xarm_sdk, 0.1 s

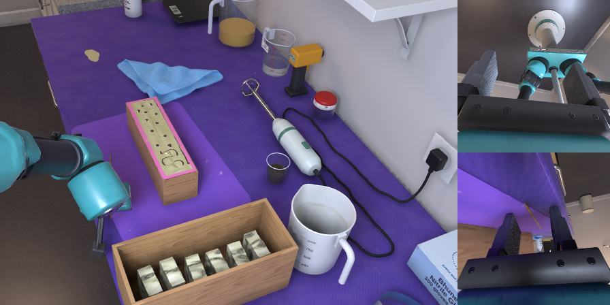R 654 -20 22, 29 50 -81, -87 49 -1, 43. L 488 212 506, 0 0 -100, -13 -99 0, 94. Camera 377 -672 827, 50 53 -69, 77 -63 7
right.set_servo_cartesian([653.6, -20.5, 21.8, -179.2, 35.7, -118.8])
right.set_gripper_position(391)
left.set_servo_cartesian([487.9, 211.6, 505.9, 179.9, -0.1, -7.3])
left.set_gripper_position(850)

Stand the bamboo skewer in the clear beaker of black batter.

right.set_servo_cartesian([653.6, -20.5, 21.9, -179.4, 35.6, -119.0])
right.set_gripper_position(394)
left.set_servo_cartesian([488.2, 211.5, 505.8, 179.9, 0.0, -7.3])
